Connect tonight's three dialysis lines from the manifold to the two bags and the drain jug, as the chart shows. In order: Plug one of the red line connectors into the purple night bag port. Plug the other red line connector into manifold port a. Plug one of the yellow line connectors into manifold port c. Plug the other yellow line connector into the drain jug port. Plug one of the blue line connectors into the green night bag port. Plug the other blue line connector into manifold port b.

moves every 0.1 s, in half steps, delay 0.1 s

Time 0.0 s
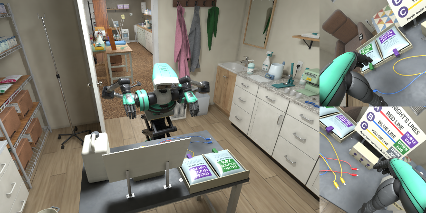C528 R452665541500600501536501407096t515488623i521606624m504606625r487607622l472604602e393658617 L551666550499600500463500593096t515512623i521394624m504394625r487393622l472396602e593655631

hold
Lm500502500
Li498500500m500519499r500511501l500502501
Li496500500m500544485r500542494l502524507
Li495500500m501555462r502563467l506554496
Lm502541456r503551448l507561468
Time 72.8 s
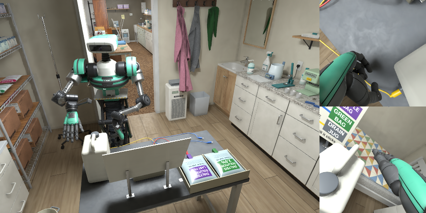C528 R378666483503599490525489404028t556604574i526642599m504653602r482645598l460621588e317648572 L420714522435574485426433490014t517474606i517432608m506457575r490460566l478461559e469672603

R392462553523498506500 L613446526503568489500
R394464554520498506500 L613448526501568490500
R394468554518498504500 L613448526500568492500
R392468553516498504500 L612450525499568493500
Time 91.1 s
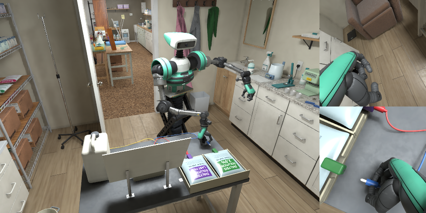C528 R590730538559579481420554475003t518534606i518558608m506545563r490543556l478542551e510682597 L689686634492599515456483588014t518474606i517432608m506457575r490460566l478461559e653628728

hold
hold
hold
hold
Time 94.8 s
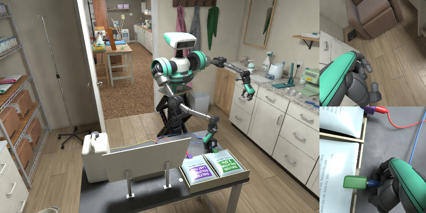C528 R594731522548585478414551509001t513536605i518558607m506545563r490543556l478542551e532667586 L689685635492599515456483588014t518474606i517432608m506457575r490460566l478461559e653628728

hold
hold
R501498493494490497500
R499500499487480496500
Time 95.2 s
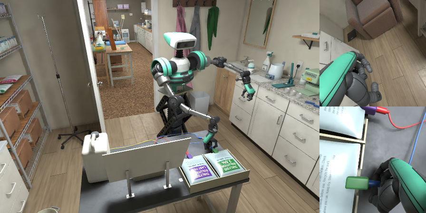C528 R594730521548585478414551509001t513536605i518558607m506545563r489543556l478542551e532666586 L689685635492599515456483588014t518474606i517432608m506457575r490460566l478461559e653628728

R499500504486476497500
R499498507489480497500
R500498506493488499500
hold
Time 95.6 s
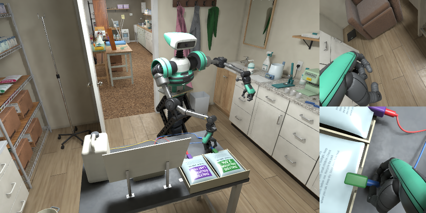C528 R594730522554581478416553492001t516535606i518558607m506545563r489543556l478542551e525672589 L689686634492599515456483588014t518474606i517432608m506457575r490460566l478461559e653628728

Rt504522486
hold
R500498500
hold
hold
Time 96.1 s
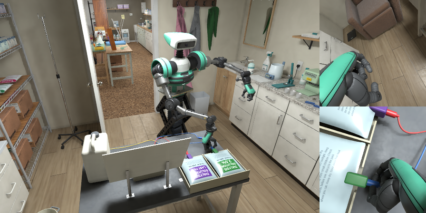C528 R594730522554581478416553491001t516535606i518558607m506545563r489543556l478542551e525673589 L689686634492599515456483588014t518474606i517432608m506457575r490460566l478461559e653628728

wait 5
Rt503521487
Rt501511494i502489494
R501500504t500499500i500499500
Ri500501500
R501500504t500498500i500501500
Rt500498499i500501499
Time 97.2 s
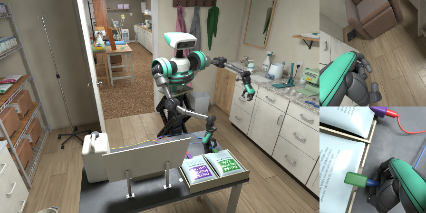C528 R594730522554581478416553491003t516534606i518560608m506545563r489543556l478542551e525673589 L689685634492599515456483588014t518474606i517432608m506457575r490460566l478461559e653628728

Rt500496500i500502499
Rt500493500i499507499m500499505r500499502l500500502
Rt501495501i499508500m500500506r500498506l501498505
Rm500500506r500499504l501497505
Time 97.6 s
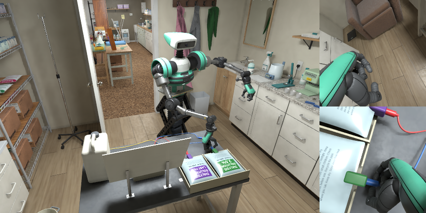C528 R594730523554581478416553491009t516529606i518563607m506545564r489543556l478542551e525673589 L689686635492599515456483588014t518474606i517432608m506457575r490460566l478461559e653628728

Ri500502501m500500505r501497504l501498505
Ri500499500m500499505r501498504l500500503
Ri500499500m500499504l500500503
R490490510500494503500i500499500r500500502
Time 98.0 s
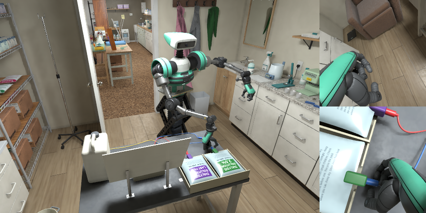C528 R594730523554581478416553491015t517527607i517569608m506544572r490540562l478539557e525673589 L689686635492599515456483588014t518474606i517432608m506457575r490460566l478461559e653628728

R474476525499482507500m500500502r500500502
R462470544496468513500m500500501l501500501
R454476559493452521500r500501501
R454486570490442524500
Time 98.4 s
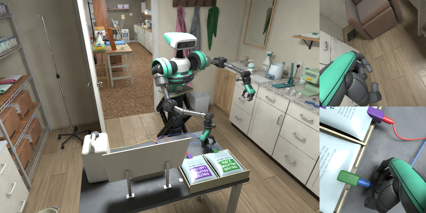C528 R589726528552584483415549480014t517527607i517568608m506544574r491539565l478539559e518676591 L689686634492599515456483588014t518474606i517432608m506457575r490460566l478461559e653628728

R457494576487440524500e418518511
R461500578484440524500e415510508
R461506578481440521500e415504508
R463510576479440518500
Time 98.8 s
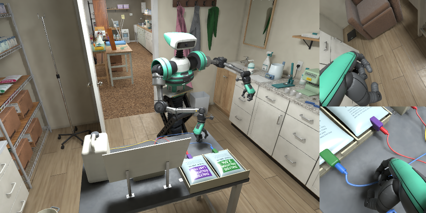C528 R580725544541591495425531441014t517527607i517568608m506544574r491540566l479539560e501681593 L689685635492599515456483588014t518474606i517432608m506457575r490460566l478461559e653628728

R464512578477440514500
R467516572477442511500
R470520563477446508500
R477524551480454506500
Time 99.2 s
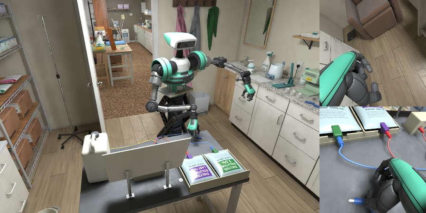C528 R572727560533594495456511411014t517527607i517568608m506544574r491540566l479539560e482679595 L689686635492599515456483588014t518474606i517432608m506457575r490460566l478461559e653628728

R484526538486468503500e458482497
R491518523493482501500
R496508507
hold
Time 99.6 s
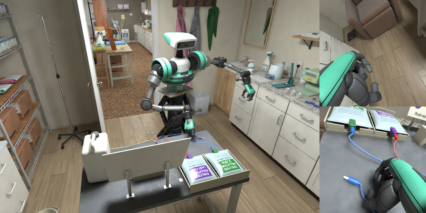C528 R568732568532595493479500402014t517527607i517568608m506544574r491540566l479539560e473676595 L689685635492599515456483588014t518474606i517432608m506457575r490460566l478461559e653628728

hold
R501498499
R513500496
R528502492
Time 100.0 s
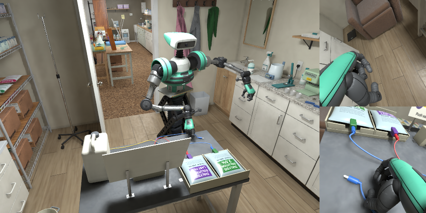C528 R568732568532595493480500402014t517527607i517568608m506544574r491540566l479539560e473676595 L689686635492599515456483588014t518474606i517432608m506457575r490460566l478461559e653628728

R542504489500498500500
R547510488
R538518490
R524526496500500497500
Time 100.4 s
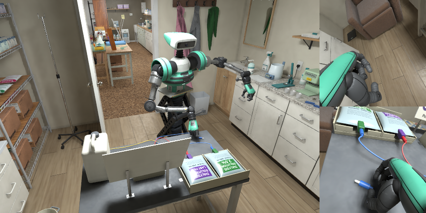C528 R577734566531595494481500402014t517527607i517568608m506544574r491540566l479539560e480679595 L689686634492599515456483588014t518474606i517432608m506457575r490460566l478461559e653628728

R511526497
R501522499
R500518500
R500514500
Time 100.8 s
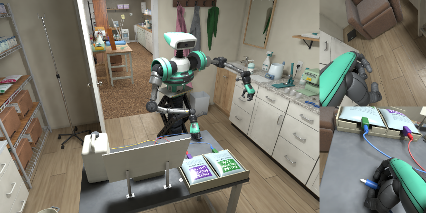C528 R579739565533594494481500402014t517527607i517568608m506544574r491540566l479539560e484680597 L689685635492599515456483588014t518474606i517432608m506457575r490460566l478461559e653628728

R500508500
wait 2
Rt501502501i500498501
Rt501504501i501495501
hold
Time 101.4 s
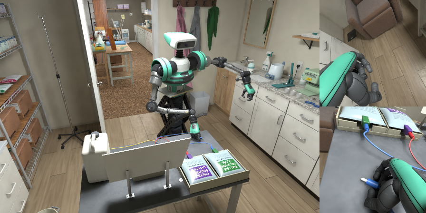C528 R579740565533594494481500402013t517527606i517567608m506544574r491540566l479539560e484680597 L689685635492599515456483588014t518474606i517432608m506457575r490460566l478461559e653628728

Ri500495500
Rt500502500i500495500
Rt499502500i500495500
Rt499502500i500495500
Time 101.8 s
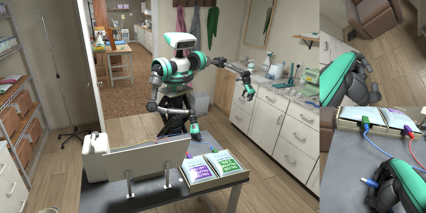C528 R579740565533594494481500402006t518531606i518560607m506544574r491540566l479539560e484681597 L689686635492599515456483588014t518474606i517432608m506457575r490460566l478461559e653628728

Rt499503500i500498500
Rt500503499i501497499m500500499l500500499
Rt500507497i501493496m500500497r500500497l500500497
Rt501511495i502489494
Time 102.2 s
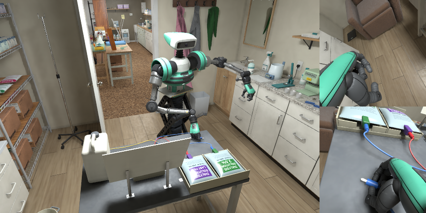C528 R579740565533594494481500402003t518533606i519559607m506544574r491540566l479539559e484681597 L689685635492599515456483588014t518474606i517432608m506457575r490460566l478461559e653628728

Rm500500497
Rt501511495i502489495m500500497r500500497l501501498
Rm500500497l501501498
Rm500500497r499500497l501501498
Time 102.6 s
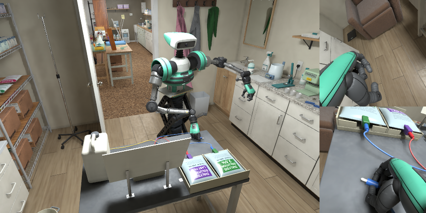C528 R579740565533594494481500402002t518534605i519558607m506544570r491540562l479540556e484681597 L689685635492599515456483588014t518474606i517432608m506457575r490460566l478461559e653628728

Rm500500497r499500497l500500498
R500500500500500503500
R510476493497498508500m500500497r500501497l500500498
R517448483491498514500e527496479
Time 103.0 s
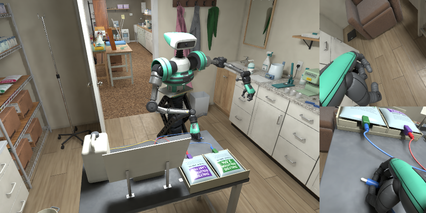C528 R579740565531595493481500402001t518534605i518558607m506544566r490540559l479540554e484681597 L689686635492599515456483588014t518474606i517432608m506457575r490460566l478461559e653628728

R506434472481496530500t501509496m500500497l500501498e537492469
R485440467471494548500t501508496i502490495m500501498r500501499e538488468
R463456463466492556500t501509496i502489495
R445474459466494556500t501510495i503488494m500501499r500501499l500501499
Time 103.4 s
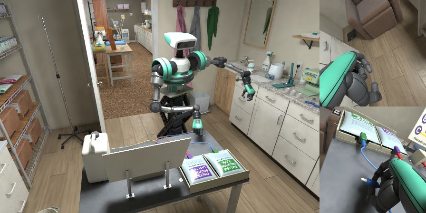C528 R578727558507597478487480403002t518534606i518558607m506544563r490541557l478541552e491679592 L689685634492599515456483588014t518474606i517432608m506457575r490460566l478461559e653628728

R425488453471506554500r499501499
R410492449478522549500i501488493r499502499
R401496446487538535500e496490487
R396498443493548518500e486490489
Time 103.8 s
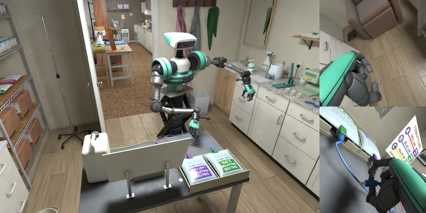C528 R560724547470588462491458410001t517534606i527556608m506545563r490543556l478542551e492677588 L689685635492599515456483588014t518474606i517432608m506457575r490460566l478461559e653628728

R391496441499552499500t504511494e468490493
R389496441503552483500e449488497
R384492443504548468500i494489492
R383490444503544458500t504509495i494490493
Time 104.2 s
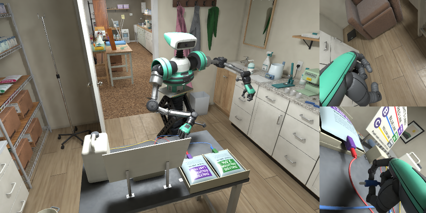C528 R537724535462589476457460419001t517534606i527556608m506545563r489543556l478542551e486674586 L689686634492599515456483588014t518474606i517432608m506457575r490460566l478461559e653628728

R382490446500540452500t504508496i495491494
R382492446496536448500t502504498i497495497e395454519
R383494447489536446500i497494497e395446525
R384496448486536446500t500505497e405444529
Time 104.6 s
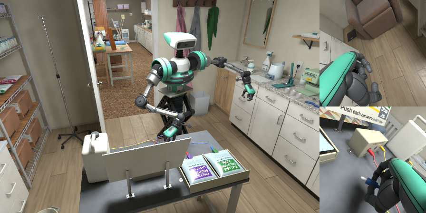C528 R513723524491598482425482436003t521534606i518558608m506545563r489543556l478542551e465667589 L689685634492599515456483588014t518474606i517432608m506457575r490460566l478461559e653628728

R384504448486538452500t500507496i502492496e425452532
R389510447489540458500t500508496i502491495e447466532
R396520448493538465500t500509495i502490494e472484525
R406530453499532473500t500510495i502489493e490498515
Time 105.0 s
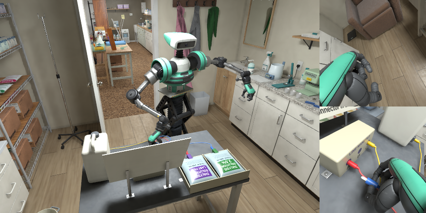C528 R490724512518594472408506461003t521534606i519558608m506545563r489543556l478542551e449658595 L689685635492599515456483588014t518474606i517432608m506457575r490460566l478461559e653628728

R428532461503520483500t500511495i502488493e501504504
R449528471503508492500e504504499
R475516486
R493506496500500500500
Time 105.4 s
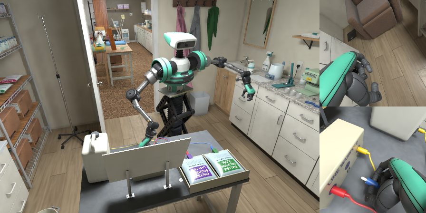C528 R476731504526592471405518473002t520534606i519558607m506545563r489543556l478542551e448658597 L689686634492599515456483588014t518474606i517432608m506457575r490460566l478461559e653628728

Rt499510496i502489495
Rt498506497i501493497
Rt498505498i500494497
Ri499493497
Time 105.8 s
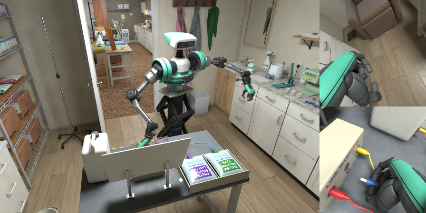C528 R476731504526592471405518473002t518534606i520558608m506545563r489543556l478542551e448658597 L689686635492599515456483588014t518474606i517432608m506457575r490460566l478461559e653628728

hold
hold
hold
hold
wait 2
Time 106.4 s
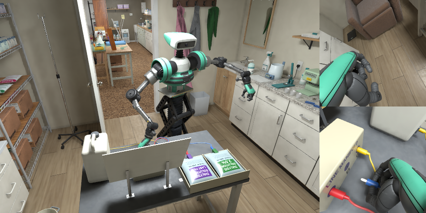C528 R476731504526592471405518473003t518534606i518558609m506545563r489543556l478542551e448658597 L689686635492599515456483588014t518474606i517432608m506457575r490460566l478461559e653628728

R497498489503502500500
R495498475504504501500
R495498463504506501500
R497498460506506500500
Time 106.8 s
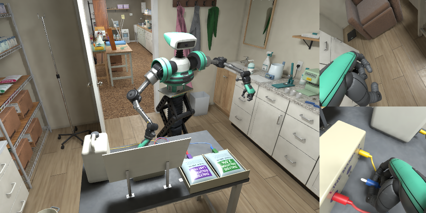C528 R475731501524593472405517475003t518534606i518558609m506545563r489543556l478542551e450658595 L689685635492599515456483588014t518474606i517432608m506457575r490460566l478461559e653628728

R502498465
R503498475501502501500
R504498484
R503498489
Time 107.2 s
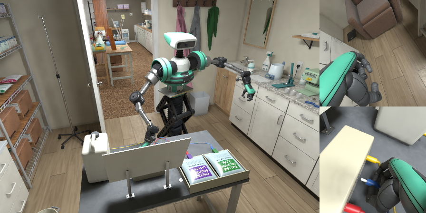C528 R476731494523594474404518478003t518534606i518558609m506545563r489543556l478542551e456660589 L689686634492599515456483588014t518474606i517432608m506457575r490460566l478461559e653628728

R501500490
R501500493
R501498493
R500498494
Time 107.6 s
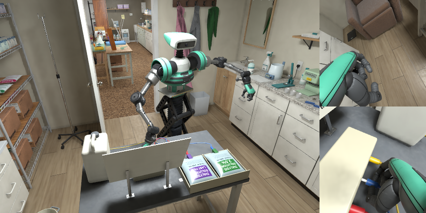C528 R476731492523594474404518478003t517534606i518558609m506545563r489543556l478542551e458661588 L689686634492599515456483588014t518474606i517432608m506457575r490460566l478461559e653628728

hold
R501500499t501506497
Rt502508497i502492496
Rt501506497i501493496
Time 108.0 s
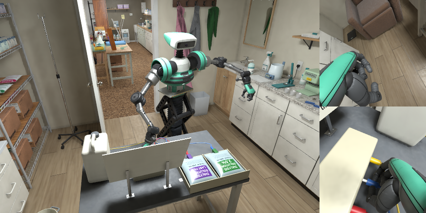C528 R476730492523594474404517478002t517534606i518557608m506545563r489543556l478542551e459661587 L689685635492599515456483588014t518474606i517432608m506457575r490460566l478461559e653628728

Rt501508497i501492496
Rt502511495i502489494r500500501
R501498499500502500500t503517490i504483489m500500501l501499501
R501498496500504500500t503523486i505478484
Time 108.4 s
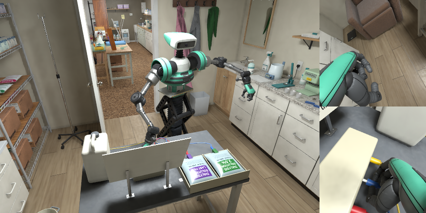C528 R476730492523594473404517478002t517534606i519558609m506545563r490543556l478542551e459661587 L689685635492599515456483588014t518474606i517432608m506457575r490460566l478461559e653628728

R503500494501506499500t503523485i505477483
R503500492503508500500t504523485r500500499
R504500490503512500500m500500499l500501499
R504498487501516501500
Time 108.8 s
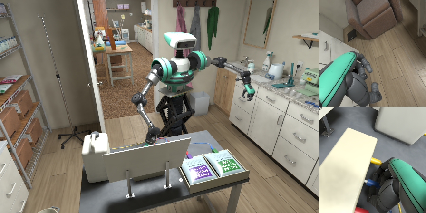C528 R476731491522594473403518483001t516535605i518557608m506545563r490543556l478541552e460662586 L689685635492599515456483588014t518474606i517432608m506457575r490460566l478461559e653628728

R503500486503516500500
R506498483503516500500
R506498480503516500500
R506498480501514501500
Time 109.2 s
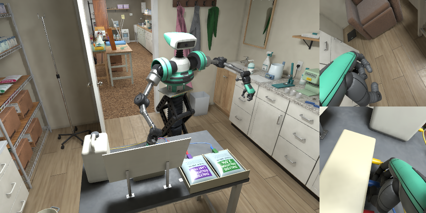C528 R477731490518595473402518495001t514535605i518557608m506545562r490543556l478542551e466663583 L689685635492599515456483588014t518474606i517432608m506457575r490460566l478461559e653628728

R506498477501512501500
R506500480503510500500
R507500482
R506500483500502500500
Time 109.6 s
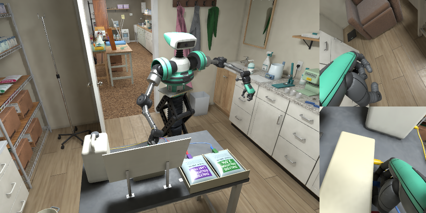C528 R477730488515595473402517504000t512536605i518558608m506545562r490543556l478542551e471663580 L689685635492599515456483588014t518474606i517432608m506457575r490460566l478461559e653628728

hold
hold
R503500492497486500500
R500500497496474499500
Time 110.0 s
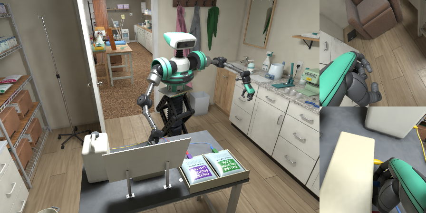C528 R477730488515595473401517504000t512536605i518558608m506545562r490543556l478542551e472663579 L689685635492599515456483588014t518474606i517432608m506457575r490460566l478461559e653628728

R500500503496472499500
R500498506496478499500
R501498504499486499500
hold
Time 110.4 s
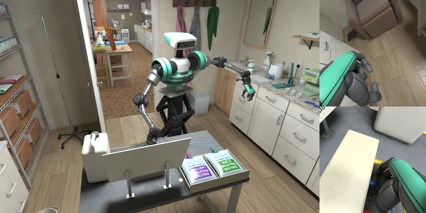C528 R477731489521594473403517486001t516535606i519557608m506545562r490543556l478542551e464662584 L689685634492599515456483588014t518474606i517432608m506457575r490460566l478461559e653628728

Rt504521486i505479485
hold
Rt502518489i504482488
Rt501506497i502493497
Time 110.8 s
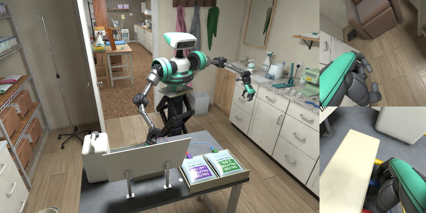C528 R477730489521594474403518484001t516535606i518558608m506545562r490543556l478542551e463662584 L689685634492599515456483588014t518474606i517432608m506457575r490460566l478461559e653628728

Rt500499500i500499500
Rt500498500i500501500
R500500500
Rt500498500i500501499
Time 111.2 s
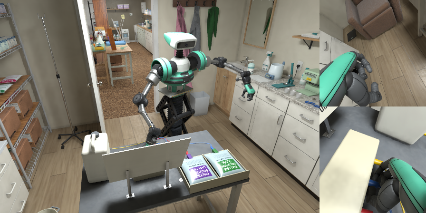C528 R477730489521594474403518485004t516533606i518560609m506545562r490543556l478542551e463662585 L689685635492599515456483588014t518474606i517432608m506457575r490460566l478461559e653628728

Rt500494501i499506499m500499502r500499501l500499501
Rt501490501i499509499m500499506r500499502
Rt501494501r500498506l501498505
Rt501499500i500503500m500500506r500499504l501499503
Rt500502499m500500506r500499507l501499506
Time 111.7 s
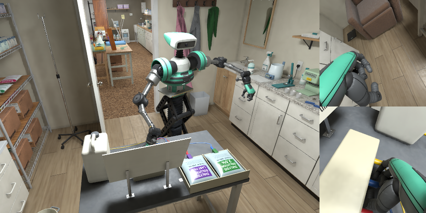C528 R477730489521594474403518484016t517524607i517568608m506544567r490542558l478541552e463662585 L689686635492599515456483588014t518474606i517432608m506457575r490460566l478461559e653628728

Ri500499500
R499494501m500500503r500499504l500499504
R493470513e472482505
R486442523m500500501r500500501
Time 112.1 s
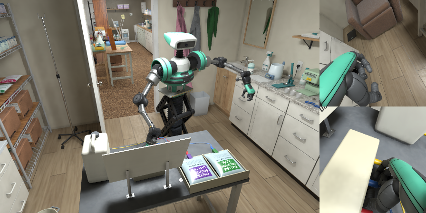C528 R477730489521594474403518485014t517526606i518568608m506544573r490540565l479539558e463662585 L689686634492599515456483588014t518474606i517432608m506457575r490460566l478461559e653628728

R479416538
R477400551
R477396556500500500500
R480406554
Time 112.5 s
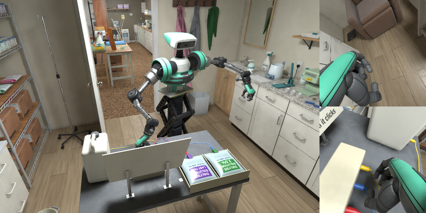C528 R473714497521594473403518485014t517527606i517568608m506544574r490540566l478539559e450654590 L689685634492599515456483588014t518474606i517432608m506457575r490460566l478461559e653628728

R484424544
R488446534
R493472518
R496490507
